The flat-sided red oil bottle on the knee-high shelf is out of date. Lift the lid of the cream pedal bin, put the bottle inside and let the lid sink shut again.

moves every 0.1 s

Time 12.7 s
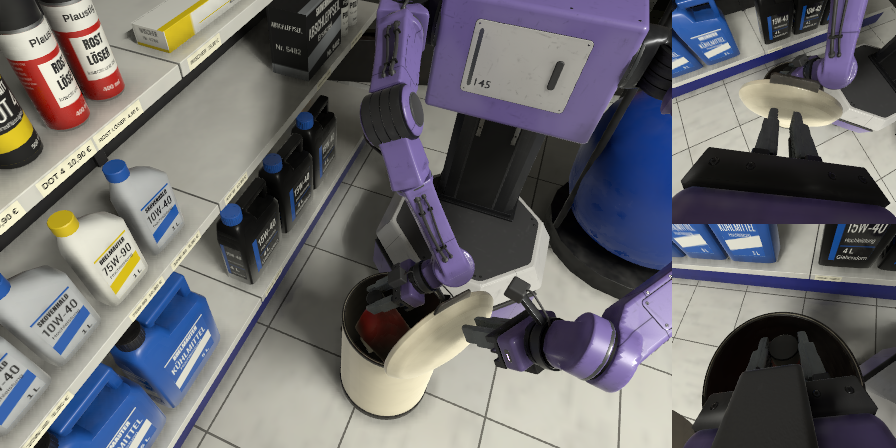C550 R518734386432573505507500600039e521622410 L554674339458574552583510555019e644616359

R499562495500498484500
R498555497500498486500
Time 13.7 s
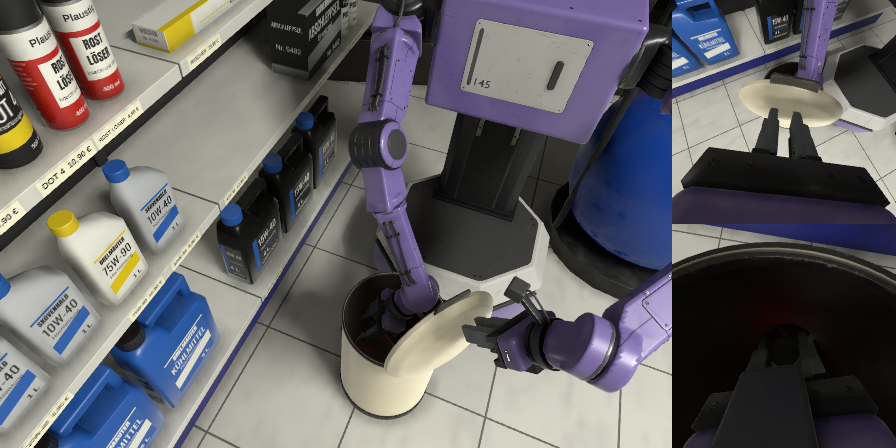C550 R517763384450587504503498600039e518645419 L554674339458574552583509555019e644616359

hold
hold
R500501500500500499523
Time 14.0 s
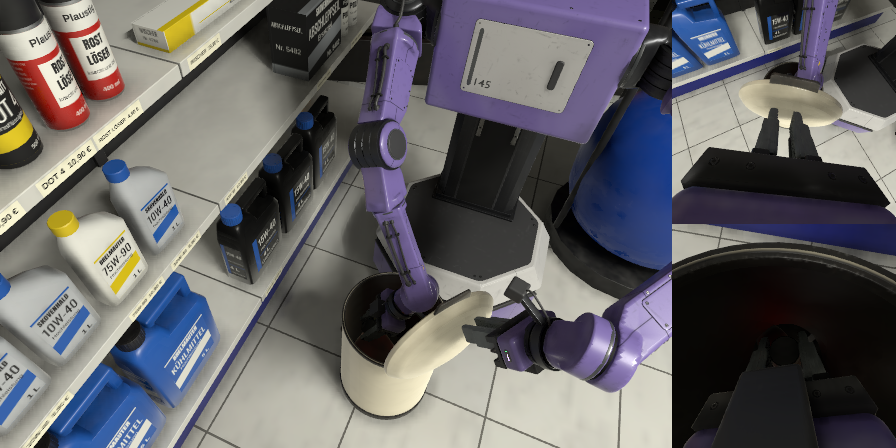C550 R517763384450587504503498600039e518645419 L554674339458574552583509555019e644616359

hold
hold
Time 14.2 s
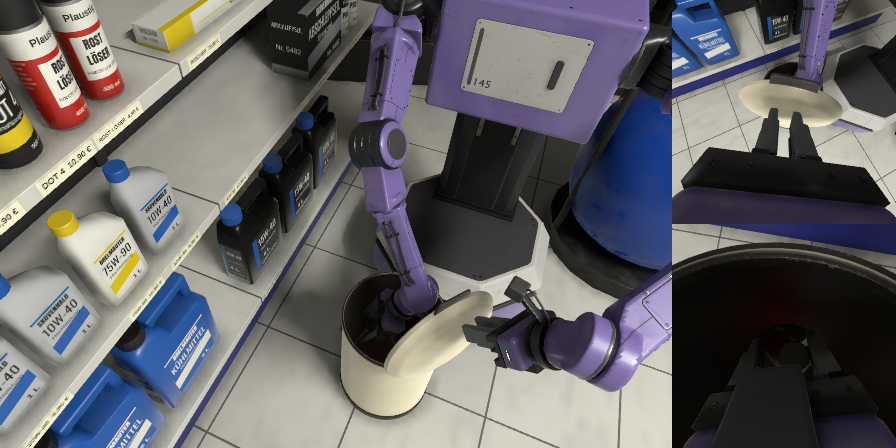C550 R517763384451587504503498600062e518645419 L554674339458574552583510555019e644616359

hold
hold
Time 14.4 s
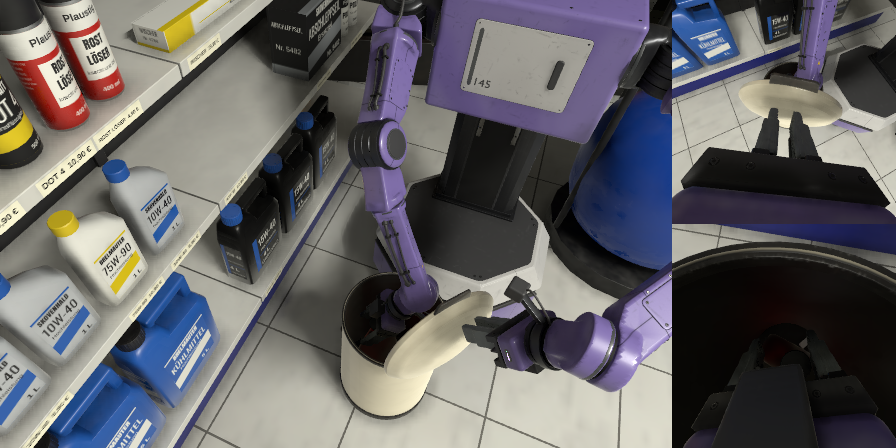C550 R517764384451587504503498600062e518645419 L554674339458574552583510555019e644616359

hold
hold
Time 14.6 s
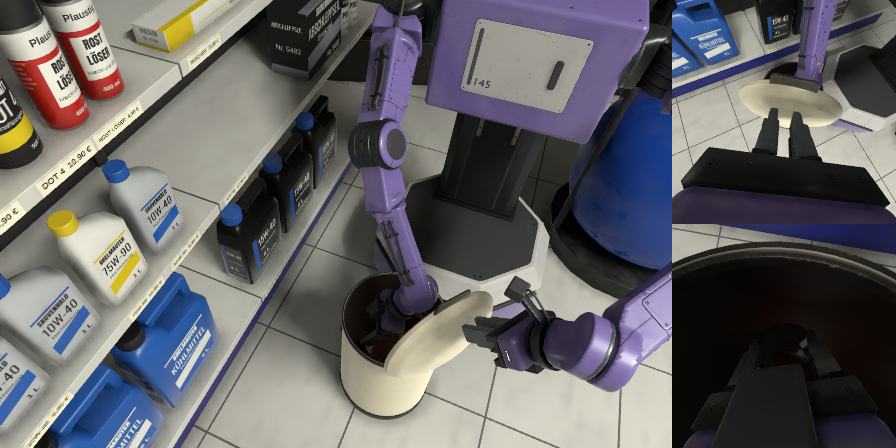C550 R517764384451587504503498600062e518645419 L554674339458574552583510555019e644616359

hold
hold
R500500500
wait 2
R504488499500500499500
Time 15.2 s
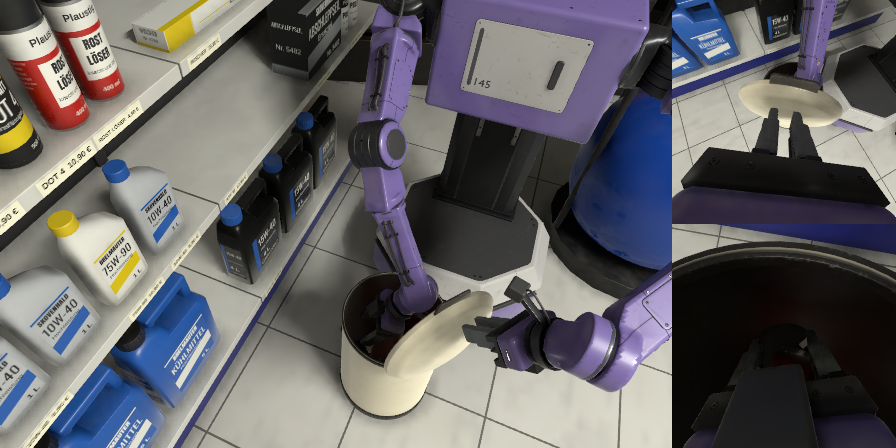C550 R517764384451587504503498600062e518645419 L554674339458574552583510555019e644616359

R507474499
R510456499499500498500
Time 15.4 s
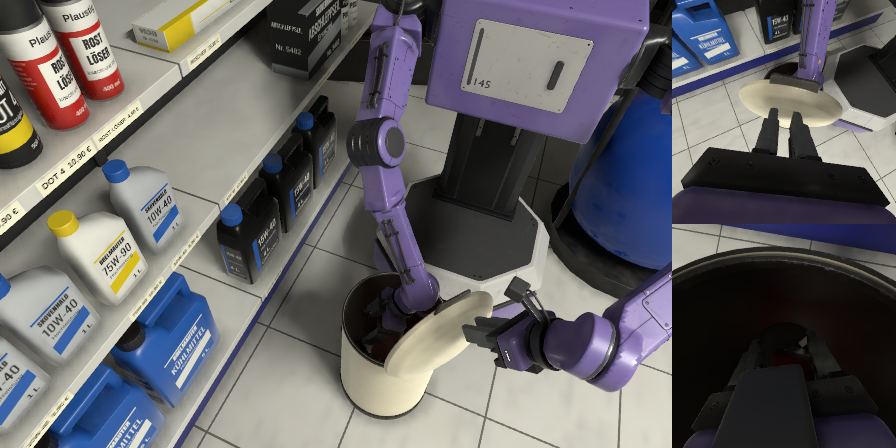C550 R518761384452588503503498600062e516642418 L554674339458574552583510555019e644616359

R510445502
R508438507499499499500
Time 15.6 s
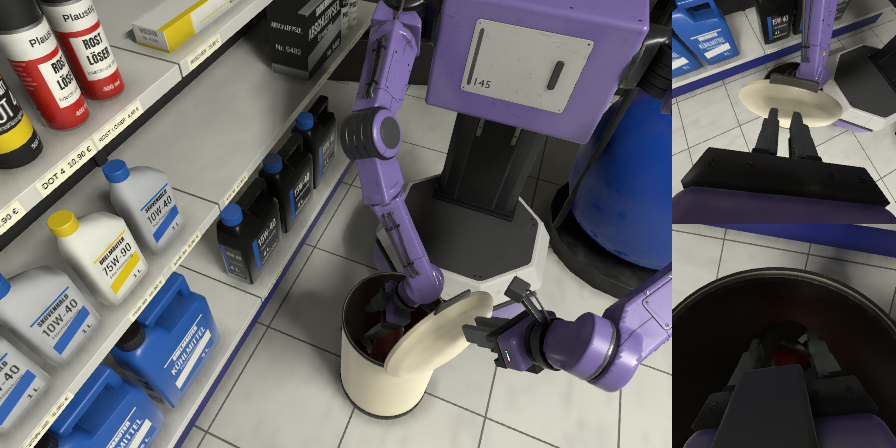C550 R519752384453588503503499600062e513634415 L554674339458574552583509555019e644616359

R505436513499498500500
R498438522499497501500
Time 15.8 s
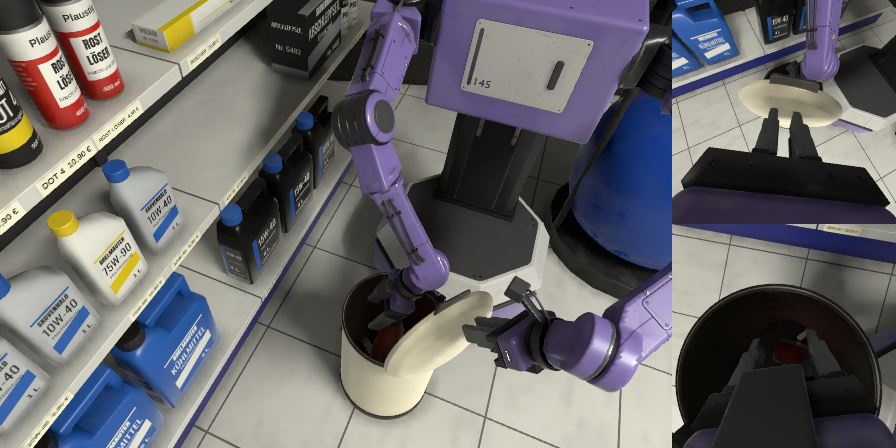C550 R521742386453588501502499600062e509624413 L554674339458574552583509555019e644616359

R491442530499497502500
R484446539500496502500
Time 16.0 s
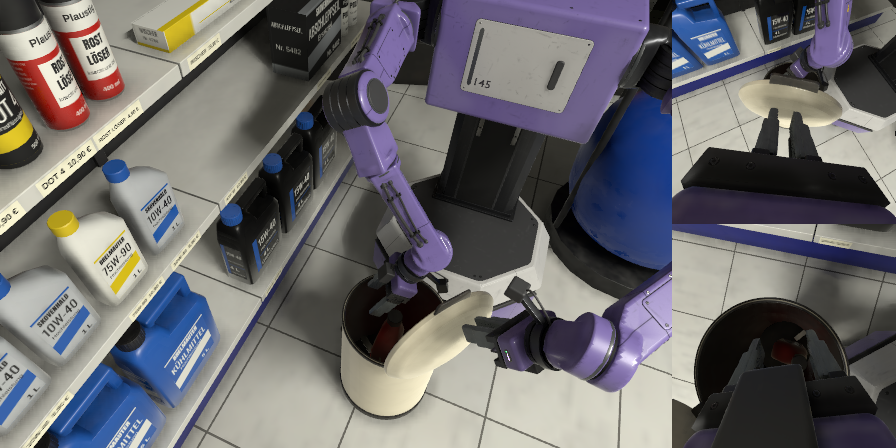C550 R520732390453588499500501600062e505614413 L554674339458574552583509555019e644616359

R479450545500497503500 L499500501
R476454548500497503500 L498500503
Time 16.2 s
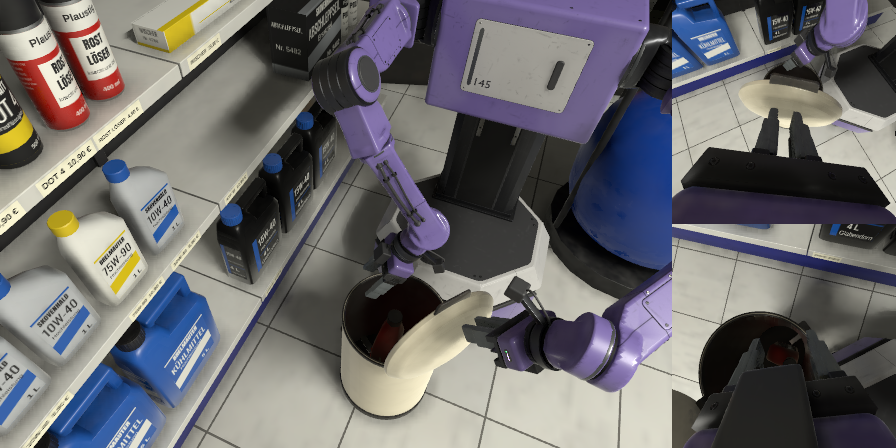C550 R517724397452588498497501600062e501605415 L554674339458574552583509555019e644616359

R474458549500497503500 L496501508
R473463547500497503500 L488502523502501501500
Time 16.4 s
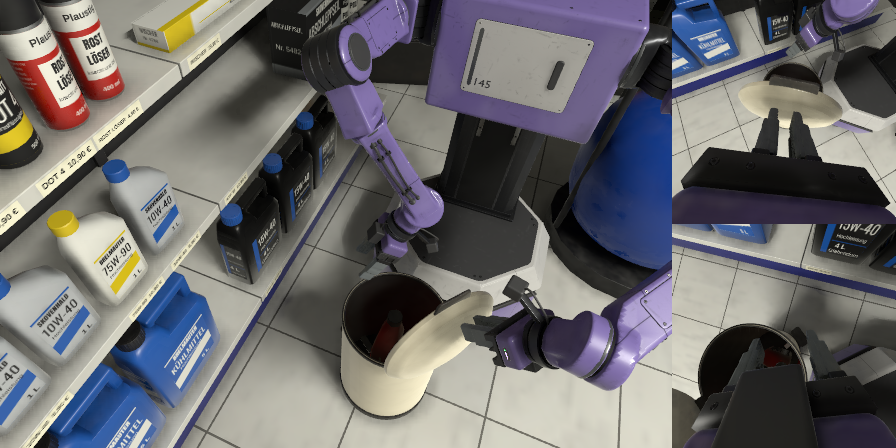C550 R513717404451587497495501600062e497597418 L554674340458574552583509555019e644616359

R474468543501498503532 L480503538504502502500
R476473538501499503500 L473505551505502503500
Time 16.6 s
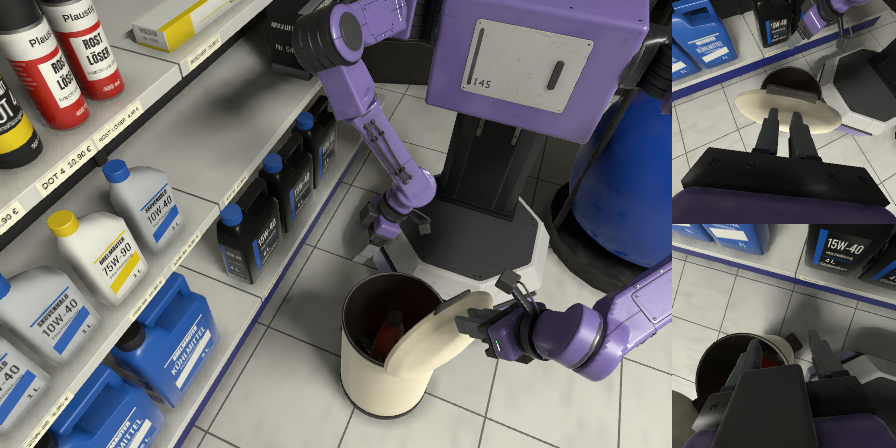C550 R508711412449586496494501600082e494591422 L551674345457573553584509554019e644617359

R477478533501499503500 L470506556505502503500
R478483527 L469508558505502503500
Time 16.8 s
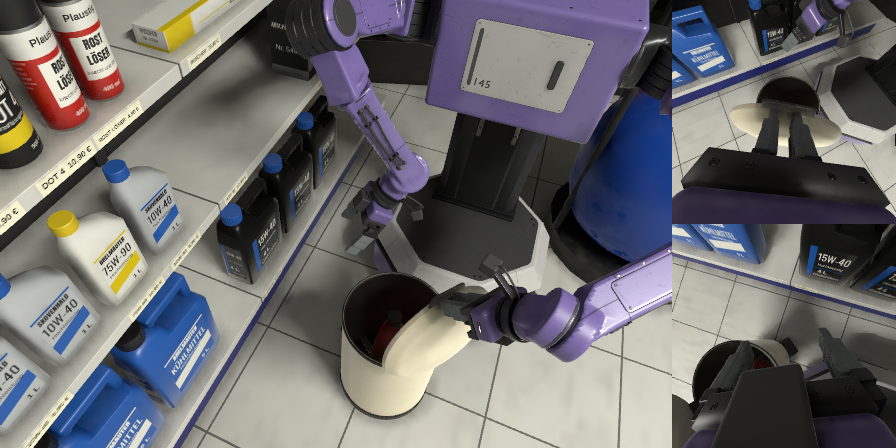C550 R504707417448585496493501600094e492587425 L546675354457571556584509553019e643619359

R480487521502500502500 L469509557505502503500
R483491515502501502500 L470513556504502503500e485512503
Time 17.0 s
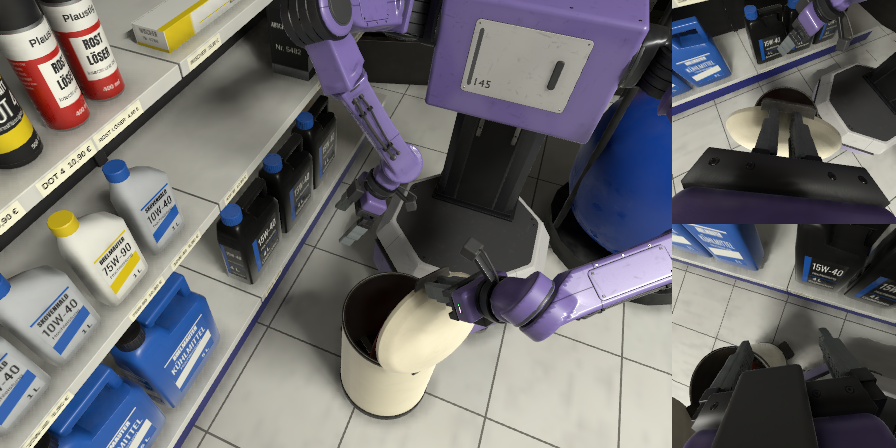C550 R501705421447585496493500600094e490584427 L541677363457569558585509552019e641621359

R487494511502501502500 L471517554503501503540
R492497506 L473515552502501503540
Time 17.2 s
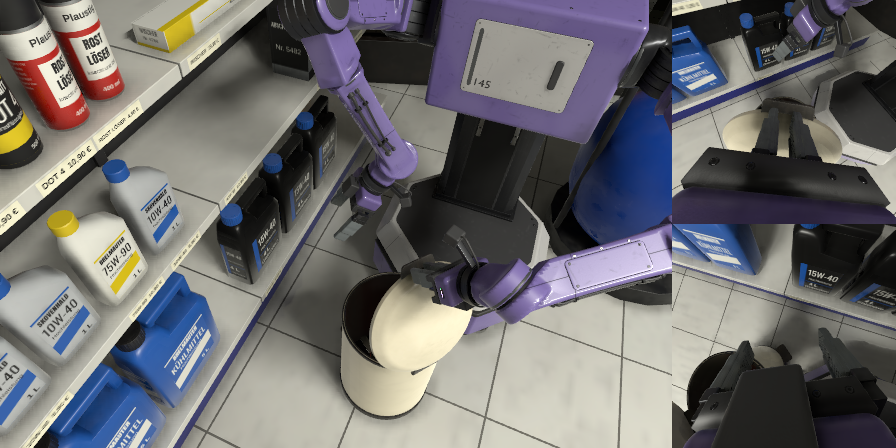C550 R498704423447584497493499600094e489583429 L536679372456567560585509552020e639623360

R496499503501501501500 L476508547502501502540
L483491533502501502540
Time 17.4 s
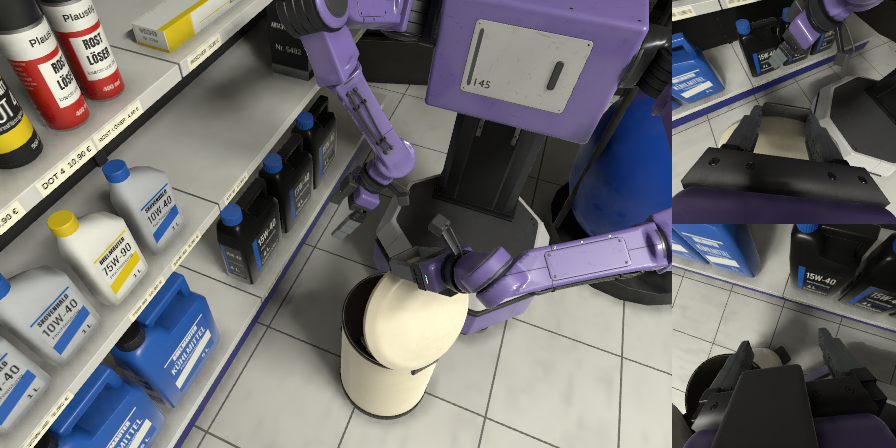C550 R498703424446584498493499600094e489582429 L531681380456566561585510551060e636625361

L490478519501501501534
L496477508501500501500
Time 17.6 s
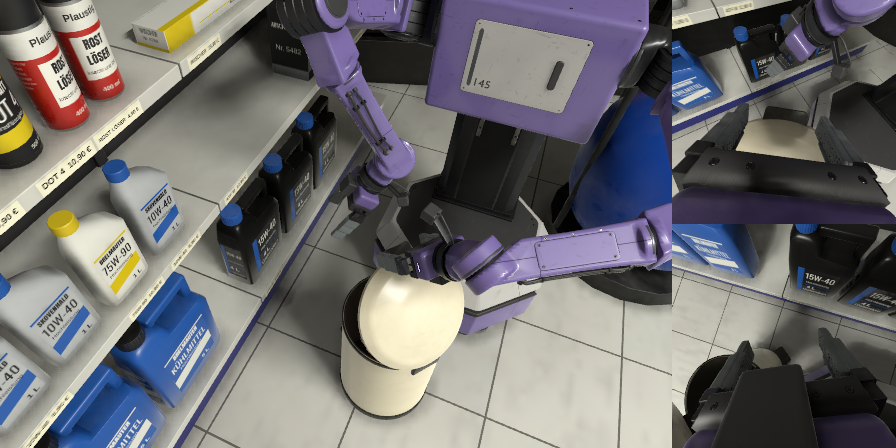C550 R497703424446584498494498600094e489582429 L529678384456565562585510551094e635625361

L499485503
hold
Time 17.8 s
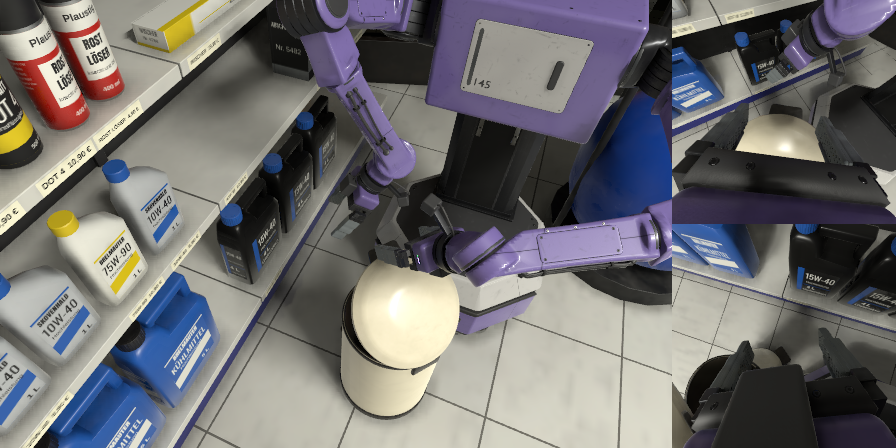C550 R497703424446584498494498600094e489582429 L529675385455564562585510551094e635623360

hold
hold
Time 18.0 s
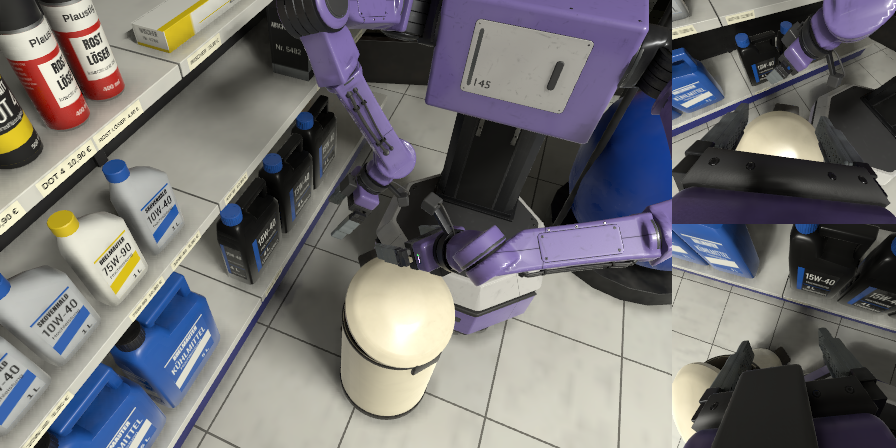C550 R497703424446584498494498600094e489582429 L529675385455564562585510551094e635623360

hold
hold
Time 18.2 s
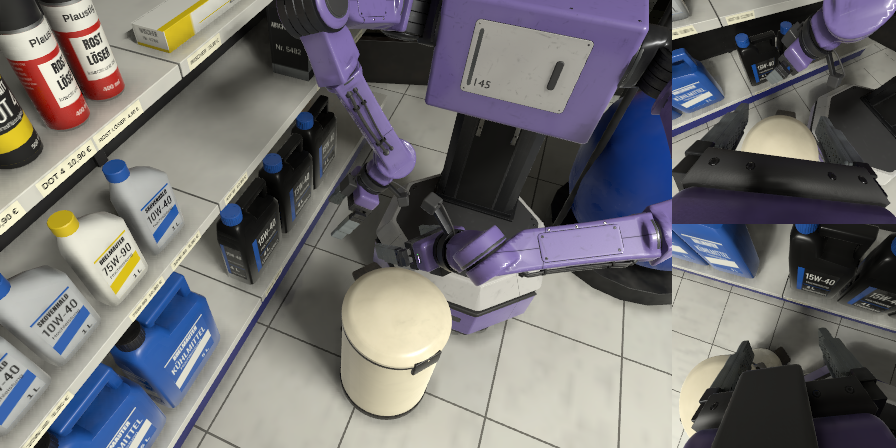C550 R497703424446584498494498600094e489582429 L529675385455564562585510551094e635623360

hold
hold
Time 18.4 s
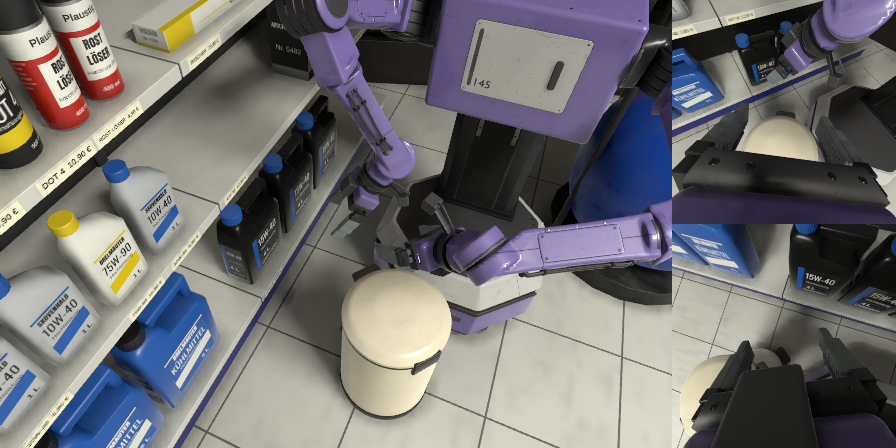C550 R497703424446584498494498600094e489582429 L529675385455564562585510551094e635623360

hold
hold
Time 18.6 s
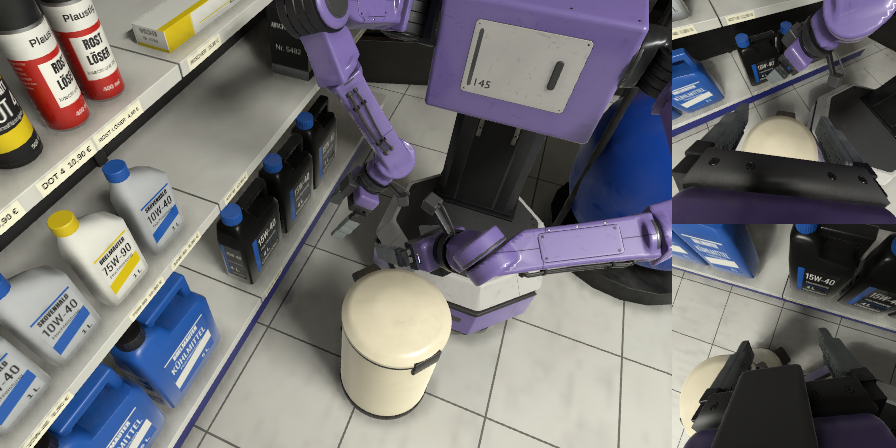C550 R497703424446584498494498600094e489582429 L529675385455564562585510551094e635623360

hold
hold
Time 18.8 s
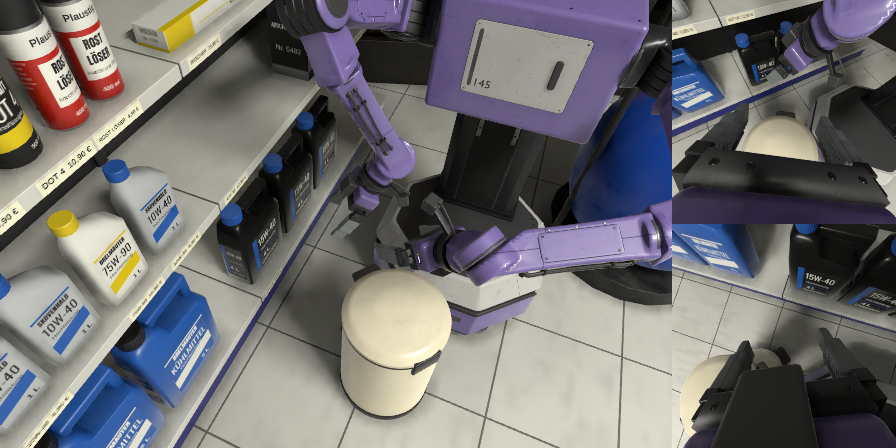C550 R497703424446584498494498600094e489582429 L529675385455564562585510551094e635623360

hold
hold
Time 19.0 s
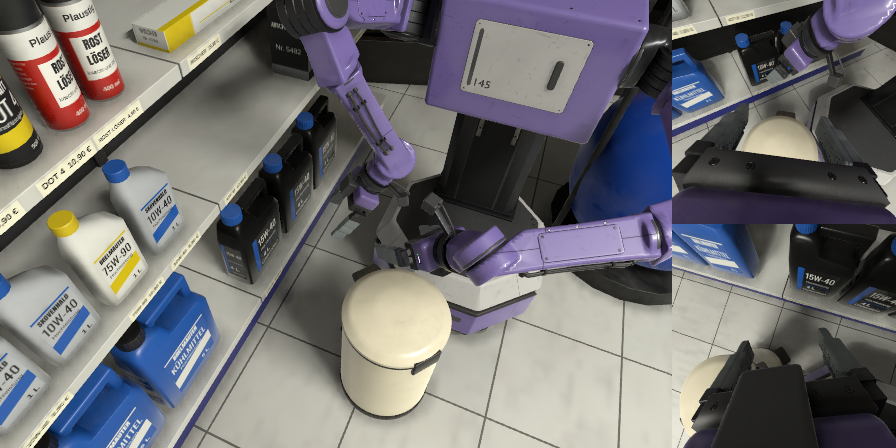C550 R497703424446584498494498600094e489582429 L529675385455564562585510551094e635623360

done
